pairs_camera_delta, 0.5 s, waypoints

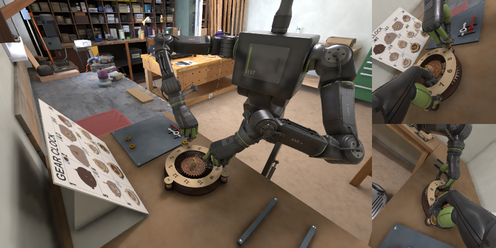R 14 55 731, -1 84 55, 58 45 -68, 0, tips 16 57 115, 23 47 121, 6 55 123, -10 41 60, -22 40 53. L 117 148 634, -4 84 54, 100 6 -2, 26, tips 17 -28 125, 24 -68 125, 6 -69 125, -10 -43 56, -22 -42 51. Base. Camera 1362, 2 -84 -54

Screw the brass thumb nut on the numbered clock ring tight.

R: position x=-4 y=-4 z=-4 rotation rx=+0.1 ry=+8.1 rz=+5.3 grip=+35 thumb thumb_x=-2 thumb_y=-35 thumb_z=+9 index index_x=+3 index_y=+24 index_z=+5 middle middle_x=+0 middle_y=+16 middle_z=+3 ring ring_x=+0 ring_y=+0 ring_z=+6 little little_x=+0 little_y=-1 little_z=+6 | L: position x=+1 y=+1 z=-1 rotation rx=-0.1 ry=+0.0 rz=-0.1 grip=-15 thumb thumb_x=-3 thumb_y=-14 thumb_z=-4 index index_x=-1 index_y=+9 index_z=-2 middle middle_x=+0 middle_y=+10 middle_z=-3 ring ring_x=+0 ring_y=+0 ring_z=+0 little little_x=+0 little_y=+0 little_z=+0 | base forward=+0 left=+0 turn_left=+0.0
